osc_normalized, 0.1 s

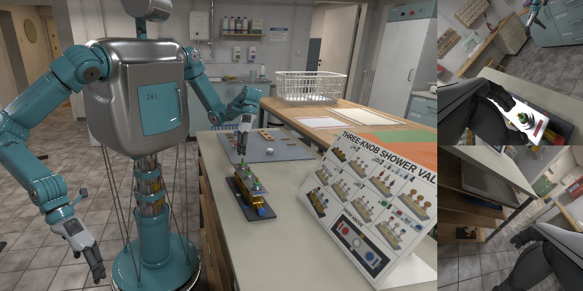R 331 -461 798, 0 0 -100, 100 0 0, 96, tips 15 -12 123, 21 106 124, 4 106 125. L 421 146 956, 0 0 -100, -45 89 0, 48, tips 15 -15 125, 24 -78 126, 7 -78 126. Base. Camera 915 -680 1337, -56 75 -36, 80 60 1

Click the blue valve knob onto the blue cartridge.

[0.000, 0.000, 0.000, 0.000, 0.000, 0.000, -1.00, 0.000, 0.000, 0.000, 0.000, 0.000, 0.000, 0.000, 0.000, 0.000, -0.081, 0.116, -0.002, -0.001, -0.002, 0.012, -0.11, 0.000, 0.000, 0.000, 0.000, 0.000, 0.000, 0.000, 0.000, 0.000, 0.000, 0.000, 0.000]
